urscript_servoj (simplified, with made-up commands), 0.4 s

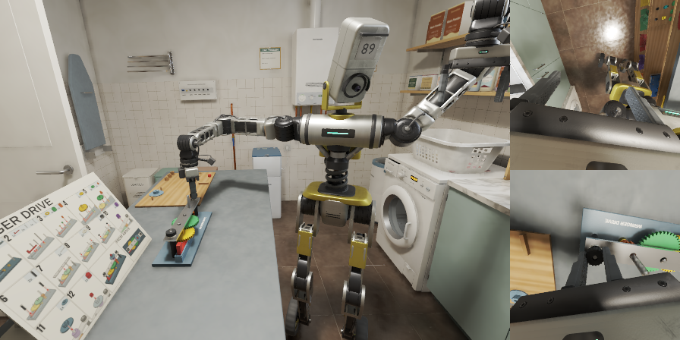R joints 67 94 -72 98 -89 85 -129, 342 -514 111, 1 0 -100, 72 69 1, 26. L joints 24 141 12 103 149 -110 19, 229 332 465, 0 0 -100, 0 -100 0, 110. Torso joints 465. Base. Camera 1071 85 507, -87 -39 -32, -40 92 -3
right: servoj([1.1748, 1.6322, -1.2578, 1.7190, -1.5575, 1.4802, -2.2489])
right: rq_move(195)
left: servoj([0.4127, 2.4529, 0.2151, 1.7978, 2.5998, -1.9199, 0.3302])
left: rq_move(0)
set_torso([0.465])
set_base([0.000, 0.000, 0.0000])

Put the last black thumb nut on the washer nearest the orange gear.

right: servoj([1.1636, 1.6278, -1.2539, 1.7188, -1.5594, 1.4809, -2.0532])
right: rq_move(255)
set_base([0.000, 0.000, 0.0003])
